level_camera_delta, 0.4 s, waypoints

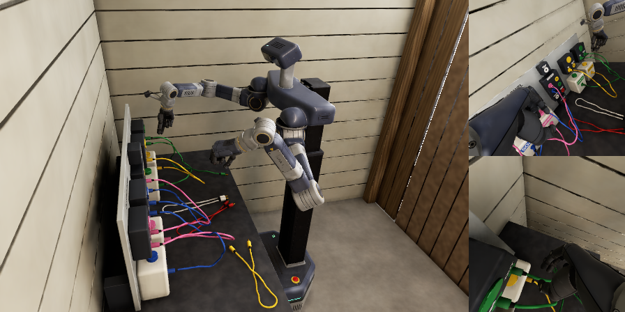R -368 761 1530, -19 88 -42, -11 41 91, 20, tips 15 29 124, 24 64 125, 6 64 125, -10 40 66, -21 39 60. L -36 627 1011, -17 96 21, 96 22 -20, 12, tips 15 -28 124, 16 -66 125, 6 -44 75, -10 -40 66, -21 -39 59. Base. Camera 1014, 1 51 86, 100 -2 0

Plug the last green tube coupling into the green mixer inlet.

R553509504509450503499t500500500i500501499m500500500r500500500l500500500 L500500500500500500499t500500500i500500500m500500500r500500499l501500499 B500500500
